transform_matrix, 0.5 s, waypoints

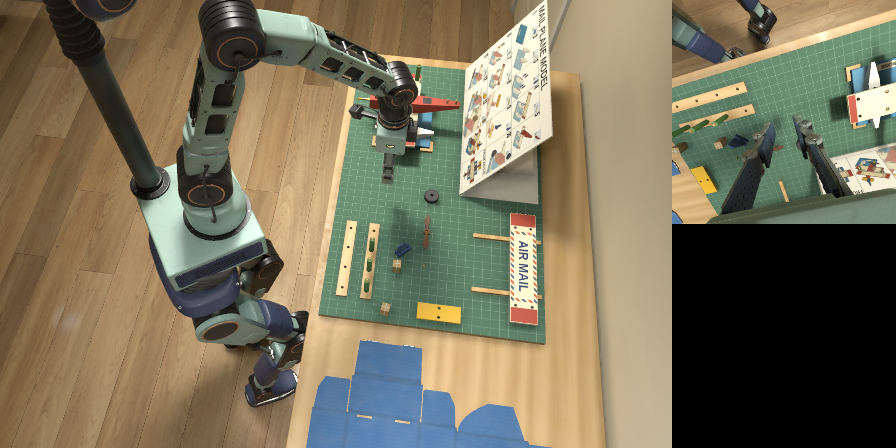R 419 -71 1010, 1 1 -100, 57 82 1, 32. Base. Camera -35 -756 2176, 21 45 -87, 90 -44 -1
matrix: -0.824 0.567 0.013 0.419 0.567 0.824 0.007 -0.071 -0.007 0.013 -1.000 1.010; gripper: 0.032
base: 0.000 0.000 0.000

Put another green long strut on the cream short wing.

matrix: -0.829 0.560 -0.001 0.324 0.560 0.829 -0.001 -0.178 0.000 -0.001 -1.000 0.973
